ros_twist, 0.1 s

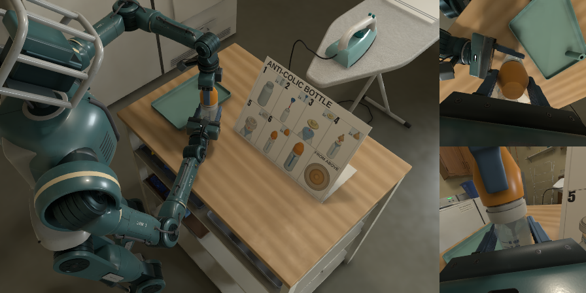R 490 201 95, 55 84 0, 84 -55 0, 60. L 484 193 175, -1 1 -100, 48 88 0, 60. Base. Camera 189 -755 1185, 20 57 -80, 94 -34 0

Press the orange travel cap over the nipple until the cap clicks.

right_twist: {linear: {x: 0.000, y: 0.000, z: 0.000}, angular: {x: 0.00, y: 0.00, z: 0.00}}
right_gripper: {position: 0.050}
left_twist: {linear: {x: -0.001, y: 0.000, z: -0.035}, angular: {x: 0.00, y: 0.00, z: 0.00}}
left_gripper: {position: 0.050}
cmd_vel: {linear: {x: 0.000, y: 0.000}, angular: {z: 0.00}}
